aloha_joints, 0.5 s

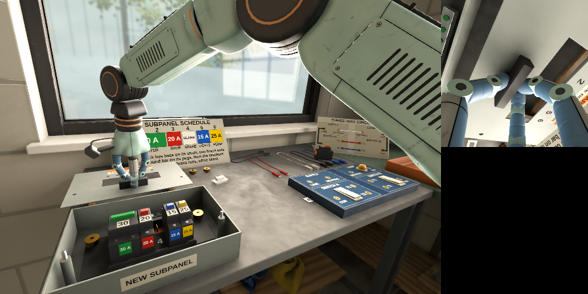R joints -22 37 66 -9 60 35, 585 223 72, 13 -2 -99, 98 -16 13, 7, tips 0 -15 146, 5 8 144, -5 8 144. Torso joints 175. Base. Camera 59 332 330, 76 -57 -30, -59 -81 5
[-0.389, 0.651, 1.156, -0.158, 1.052, 0.613, 0.05, 0.000, -0.015, 0.146, 0.005, 0.008, 0.144, -0.005, 0.008, 0.144, 0.175, 0.000, 0.000, 0.000]

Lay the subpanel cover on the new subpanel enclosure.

[-0.442, 0.467, 1.365, -0.190, 1.024, 0.683, 0.26, 0.000, 0.019, 0.122, -0.026, -0.015, 0.109, 0.027, -0.015, 0.108, 0.175, 0.000, 0.000, 0.000]
